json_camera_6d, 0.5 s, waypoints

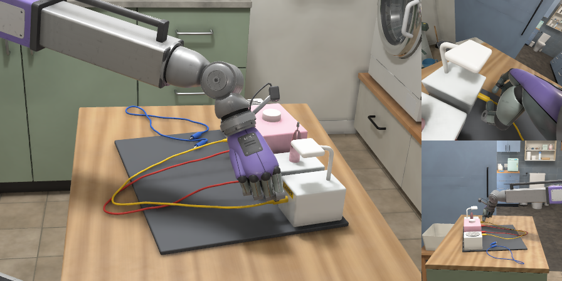R 112 103 1197, 24 81 53, 27 47 -84, 6, tips 18 30 104, 18 66 105, 7 34 80, -8 30 73, -18 31 64. Base. Camera 675, 4 -90 -44
{"arm": {"position": [0.112, 0.103, 1.197], "rotation": [0.932, -0.344, 0.112, 0.274, 0.471, -0.839], "gripper": 0.006, "thumb": [0.018, 0.030, 0.104], "index": [0.018, 0.066, 0.105], "middle": [0.007, 0.034, 0.080], "ring": [-0.008, 0.030, 0.073], "little": [-0.018, 0.031, 0.064]}, "base": [0.000, 0.000, 0.000]}

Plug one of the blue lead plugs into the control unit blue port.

{"arm": {"position": [0.061, 0.079, 1.202], "rotation": [0.796, -0.432, 0.424, 0.598, 0.455, -0.659], "gripper": 0.005, "thumb": [0.017, 0.029, 0.105], "index": [0.018, 0.066, 0.105], "middle": [0.006, 0.036, 0.085], "ring": [-0.009, 0.032, 0.078], "little": [-0.018, 0.032, 0.071]}, "base": [0.000, 0.000, 0.000]}
